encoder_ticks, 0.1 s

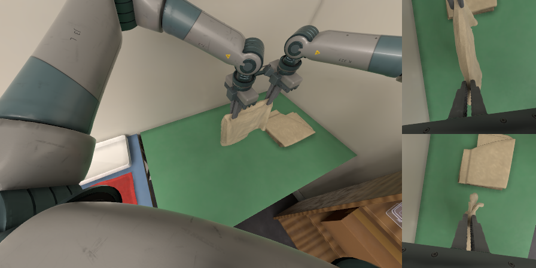R joints 100 31 -102 92 -89 79 111, 688 -164 303, 14 -1 -99, -76 -65 -10, 8. L joints 110 12 -112 106 -84 68 41, 562 -17 302, 14 -1 -99, -76 -65 -10, 8. Torso joints 805. Base. Head 14 54. Camera 128 17 740, 56 14 -82, 25 -97 0
3186,2400,885,3096,1032,2952,3306,8,3301,2189,776,3258,1095,2821,2512,8,805,0,0,2048,2211,2668

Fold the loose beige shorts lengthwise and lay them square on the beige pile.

3187,2400,884,3098,1030,2952,3308,5,3301,2188,776,3258,1095,2822,2513,8,805,0,0,2048,2211,2668
